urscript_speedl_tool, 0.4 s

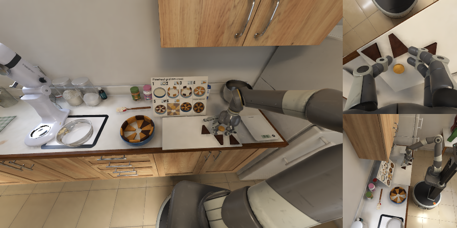R 329 621 426, -1 100 0, -88 0 47, 38, tips 0 -32 176, 30 29 178, 0 30 178, -30 123 159. Base. Head 11 47. Camera 694, 0 73 68, 100 0 0

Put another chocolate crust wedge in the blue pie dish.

speedl(in_tool([0.000, 0.000, 0.013, 0.00, 0.00, 0.00]), a=5)
rq_move(166)
set_thumb([0.000, -0.019, 0.001])
set_index([0.000, 0.022, 0.003])
set_middle([0.000, 0.021, -0.001])
set_ring([0.000, 0.000, 0.000])
set_base([0.000, 0.000, 0.000])
set_head([0.00, 0.00])
